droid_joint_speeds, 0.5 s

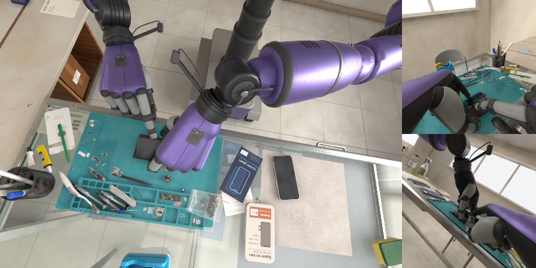R joints 4 56 -16 121 30 -31 30, 729 -397 779, 43 23 -87, 84 25 48, 0, tips 57 137 165, 51 192 212, 9 70 112, -17 66 103, -38 66 95. L joints 78 -6 -86 65 46 -52 78, 840 -325 816, -8 -42 -91, -98 18 1, 50, tips 26 -29 218, 26 -135 219, 11 -76 130, -17 -71 116, -37 -68 104. Torso joints 404. Camera 973 -232 1423, -32 6 -95, -15 98 11

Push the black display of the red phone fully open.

[0.00, 0.00, 0.00, 0.00, 0.00, 0.00, 0.00, 1.00, 0.000, 0.000, 0.000, 0.000, 0.000, 0.000, 0.000, 0.000, 0.000, 0.000, 0.000, 0.000, 0.000, 0.000, 0.000, -0.01, 0.11, 0.00, 0.22, -0.24, -0.12, 0.27, 0.70, 0.000, 0.000, 0.000, 0.000, 0.000, 0.000, 0.000, 0.000, 0.000, 0.000, 0.000, 0.000, 0.000, 0.000, 0.000, 0.000]
